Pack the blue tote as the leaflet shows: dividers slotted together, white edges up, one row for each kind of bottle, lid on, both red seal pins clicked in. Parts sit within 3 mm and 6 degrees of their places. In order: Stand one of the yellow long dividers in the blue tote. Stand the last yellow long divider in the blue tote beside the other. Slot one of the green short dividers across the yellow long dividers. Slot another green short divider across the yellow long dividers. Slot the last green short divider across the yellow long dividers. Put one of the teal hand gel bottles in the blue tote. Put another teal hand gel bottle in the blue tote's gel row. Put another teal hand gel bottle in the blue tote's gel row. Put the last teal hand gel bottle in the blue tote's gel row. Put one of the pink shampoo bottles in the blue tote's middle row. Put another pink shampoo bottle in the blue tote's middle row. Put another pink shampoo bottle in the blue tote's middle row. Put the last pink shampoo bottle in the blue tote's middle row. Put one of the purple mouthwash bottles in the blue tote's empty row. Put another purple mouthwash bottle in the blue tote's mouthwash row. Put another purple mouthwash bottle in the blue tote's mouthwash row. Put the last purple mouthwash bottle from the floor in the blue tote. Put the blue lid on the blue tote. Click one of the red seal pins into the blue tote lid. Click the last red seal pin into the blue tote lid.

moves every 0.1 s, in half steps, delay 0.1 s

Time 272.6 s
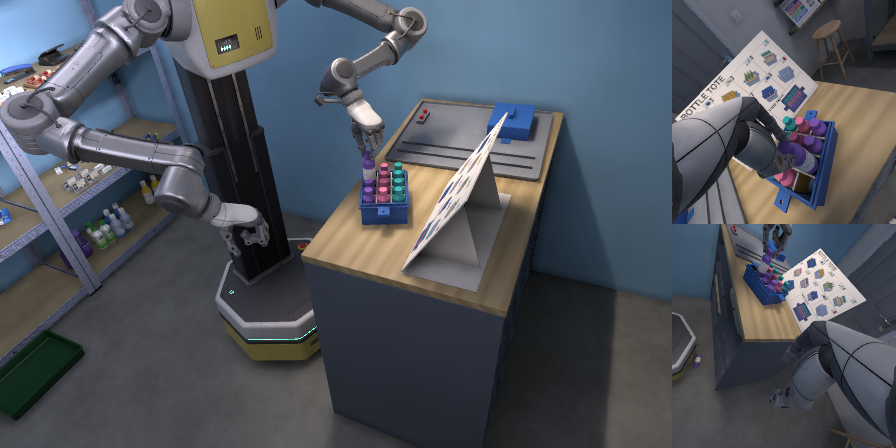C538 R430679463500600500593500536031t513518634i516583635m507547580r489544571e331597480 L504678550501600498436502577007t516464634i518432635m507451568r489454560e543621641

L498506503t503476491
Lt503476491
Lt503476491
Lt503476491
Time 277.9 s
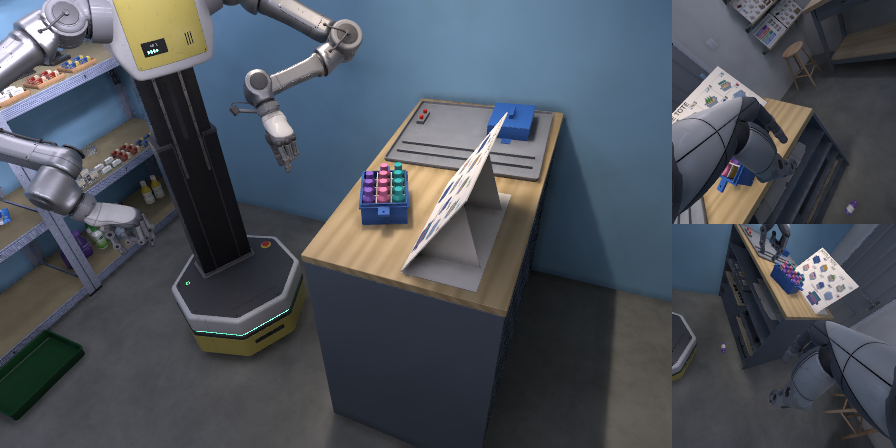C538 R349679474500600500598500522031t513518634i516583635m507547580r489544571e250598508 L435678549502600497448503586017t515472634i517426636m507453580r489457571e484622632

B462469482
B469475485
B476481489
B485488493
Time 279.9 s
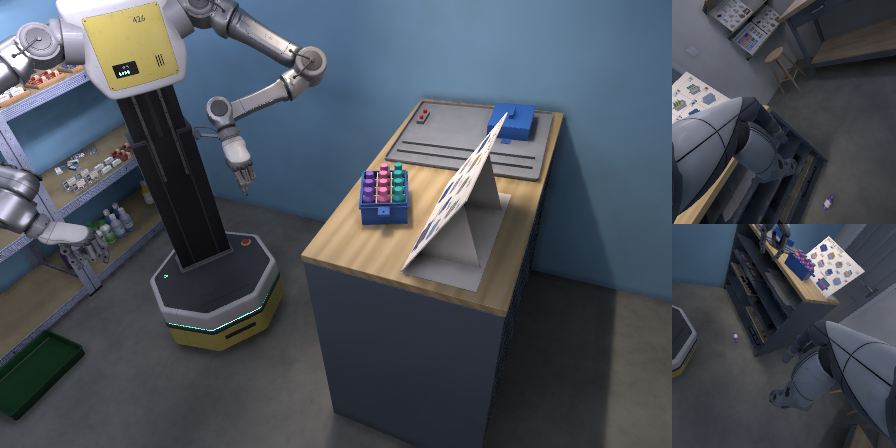C538 R318700482500600500599500516031t513518634i516583635m507547580r489544571e226618520 L408699552502600497454503588017t515472634i517426636m507453580r489457571e464643632

R501542503e504546498 L499542502e499544497
R499544502e504548498 L499544502e498544499
R499540502e503546499 L501540503e500542500
R501538503e503544499 L501540503e500540500
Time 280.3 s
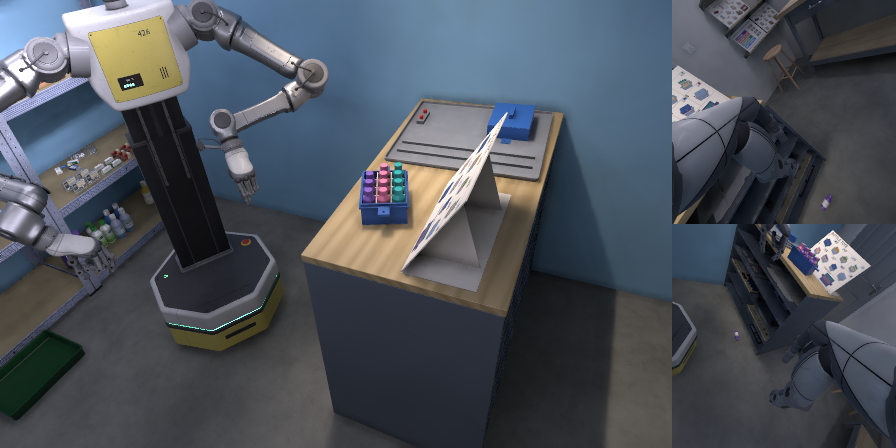C538 R318710482500600500599500516031t513518634i516583635m507547580r489544571e226628520 L408709552502600497454503589017t515472634i517426636m507453580r489457571e464653632

R501538503e504542498 L501540503e501540498
R501540503e504546498 L501542503e499542497
R499540502e503546499 L501540503e501542498
R499542502e503546499 L499542502e499542497
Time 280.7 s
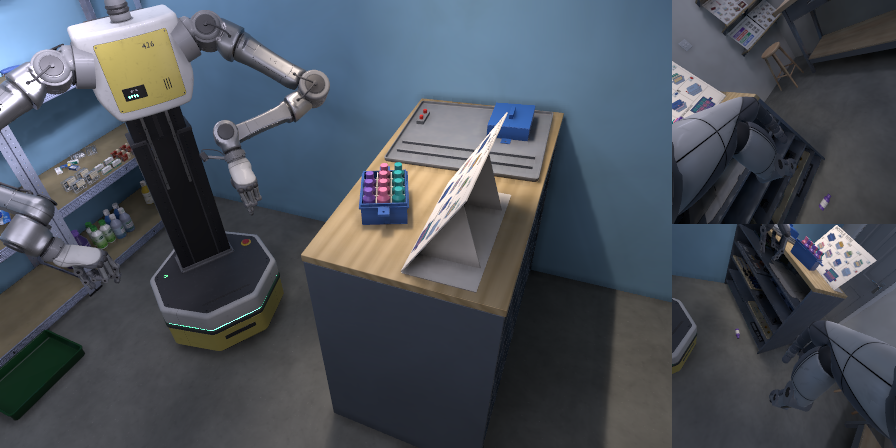C538 R318718482500600500599500516031t513518634i516583635m507547580r489544571e226637520 L408718552502600497454503588017t515472634i517426636m507453580r489457571e464662632

R501540503e504544498 L499540502e499542497
R501538503e504544498 L501538503e501542498
R501540503e503546499 L501542503e501544498
R501544503e503548499 L501546503e498544499
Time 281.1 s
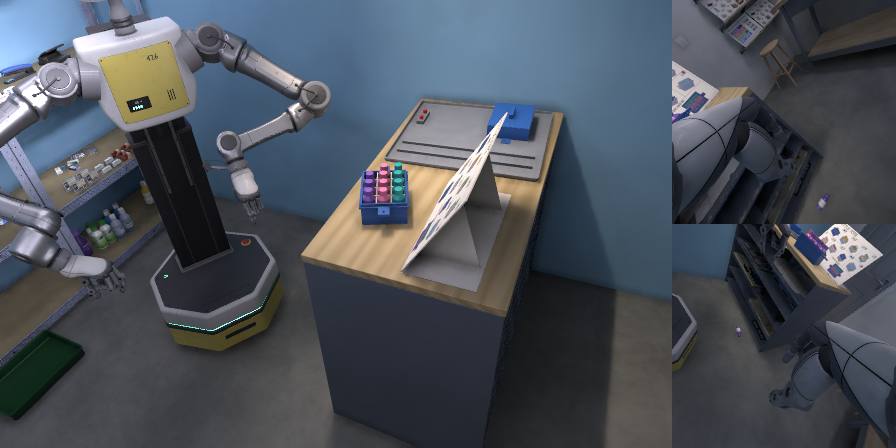C538 R318728482500600500599500516031t513518634i516583635m507547580r489544571e226646520 L408727552502600497454503589017t515472634i517426636m507453580r489457571e464671632

R501542503e504546498 L499542502e498542499
R499538502e504542498 L499538502e499540497
R499536502e503542499 L501538503e501540498
R501540503e503546499 L501542503e500542500
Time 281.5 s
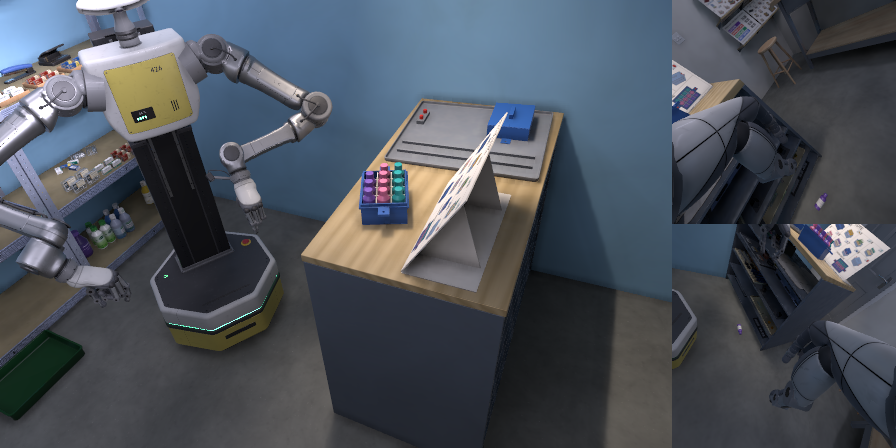C538 R318737482500600500599500516031t513518634i516583635m507547580r489544571e226655520 L408736552502600497454503589017t515472634i517426636m507453580r489457571e464680632

R501540503e504546498 L501540503e500542500
R502542501e504546498 L501542503e499542497
R500542500e504546498 L502542501e499542497
R501538503e503544499 L500540500e499542497
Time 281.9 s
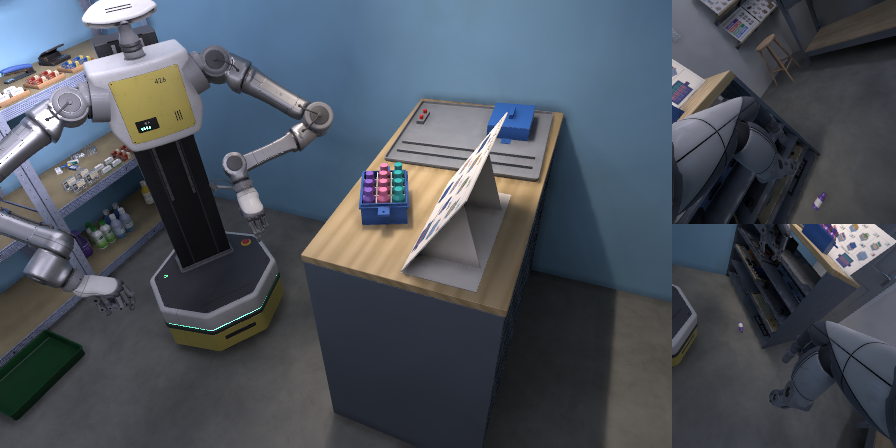C538 R318746482500600500599500516031t513518634i516583635m507547580r489544571e226665520 L408745552502600497454503588017t515472634i517426636m507453580r489457571e464689632

R501538503e503542499 L499540502e499542497
R499540502e503544499 L501540503e501542498
R499542502e503546499 L501542503e500544500
R501540503e503546499 L499540502e498542499
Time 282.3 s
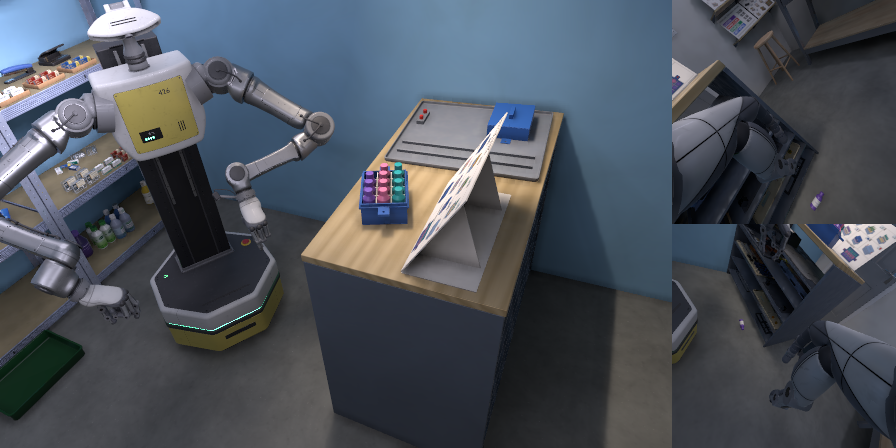C538 R318755482500600500599500516031t513518634i516583635m507547580r489544571e226674520 L409754552502600497454503588017t515472634i517426636m507453580r489457571e464699632

R501538503e503542499 L499538502e499540497
R501538503e503542499 L501538503e501540498
R499540502e503544499 L501542503e501542498
R500542500e503546499 L502544501e498544499
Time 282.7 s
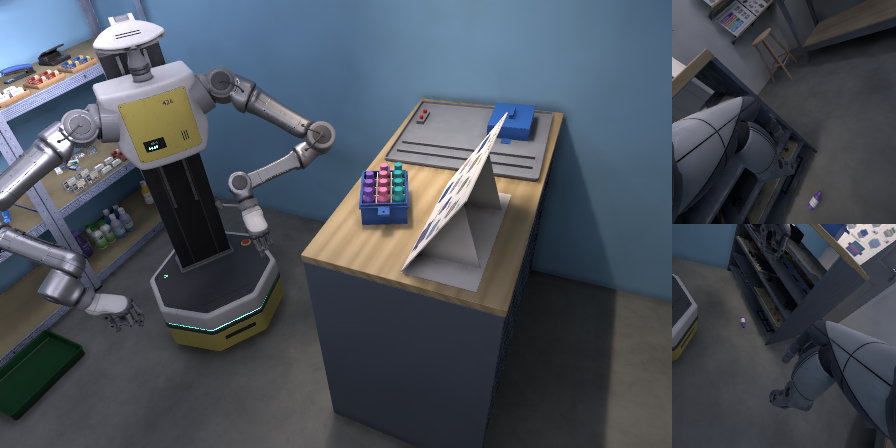C538 R318764482500600500599500516031t513518634i516583635m507547580r489544571e226683520 L408763552502600497454503588017t515472634i517426636m507453580r489457571e464708632

R500540500e503544499 L500542500e498542499
R501536503e503542499 L499538502e499540497
R501534503e501542498 L499536502e501538498
R501532503e501540498 L501532503e502536497
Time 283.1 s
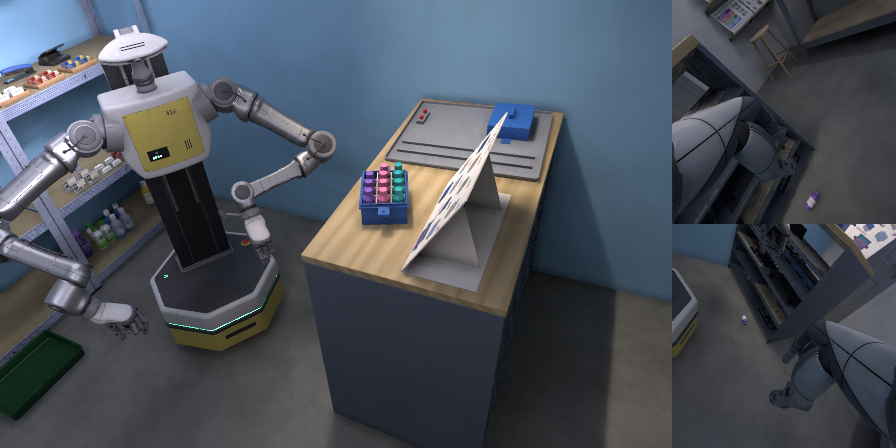C538 R318773482500600500599500516031t513518634i516583635m507547580r489544571e226692520 L408772552502600497454503589017t515472634i517426636m507453580r489457571e464716632

R501526503e501534498 L502526501e502534497
R499520502e501526498 L502520501e501526498
R500512500e504518498 L499514502e501516498
R502506501 L499508502
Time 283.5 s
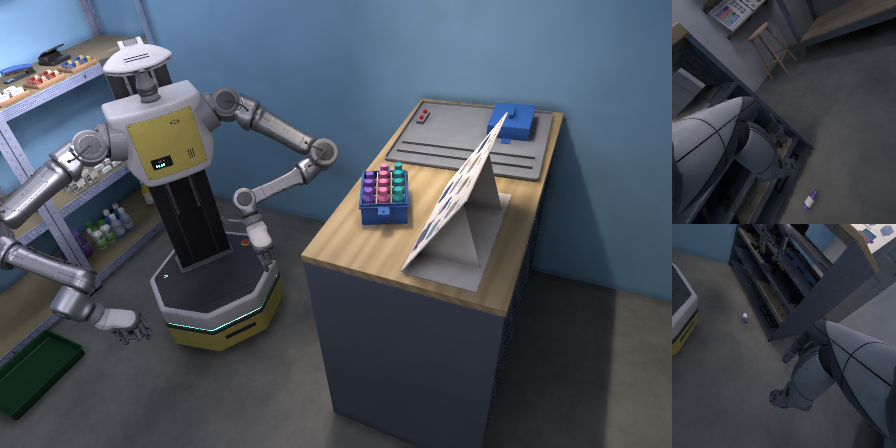C538 R318779482500600500599500516031t513518634i516583635m507547580r489544571e225697519 L409778552502600497454503588017t515472634i517426636m507453580r489457571e465722632

hold
hold
hold
hold
R501504503 L501504503
